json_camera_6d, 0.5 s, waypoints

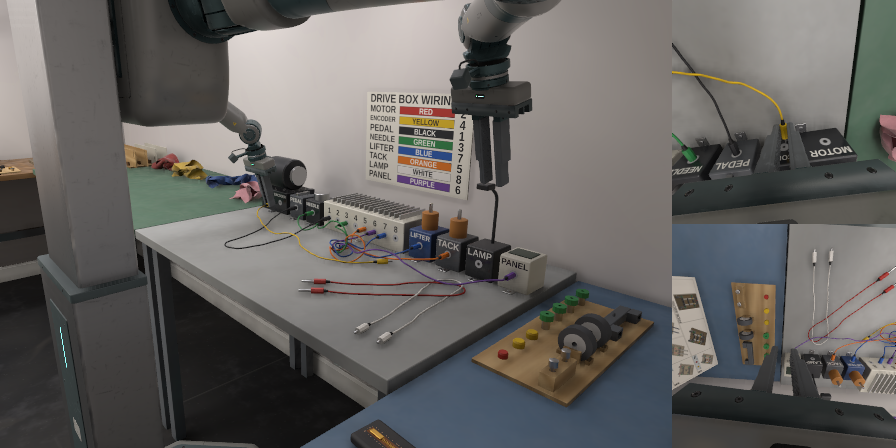R 284 -84 880, 19 89 41, -59 -23 77, 23. L -235 -77 1733, 19 88 43, -66 -21 72, 13. Base. Camera 460, 0 -96 -28
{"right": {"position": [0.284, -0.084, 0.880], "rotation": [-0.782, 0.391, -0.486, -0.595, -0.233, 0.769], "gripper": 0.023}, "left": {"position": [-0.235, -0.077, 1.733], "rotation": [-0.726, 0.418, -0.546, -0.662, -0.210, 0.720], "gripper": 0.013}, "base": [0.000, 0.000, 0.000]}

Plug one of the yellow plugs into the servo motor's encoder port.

{"right": {"position": [0.284, -0.084, 0.880], "rotation": [-0.782, 0.391, -0.486, -0.595, -0.234, 0.769], "gripper": 0.023}, "left": {"position": [-0.234, -0.076, 1.732], "rotation": [-0.727, 0.417, -0.546, -0.661, -0.211, 0.720], "gripper": 0.000}, "base": [0.000, 0.000, 0.000]}
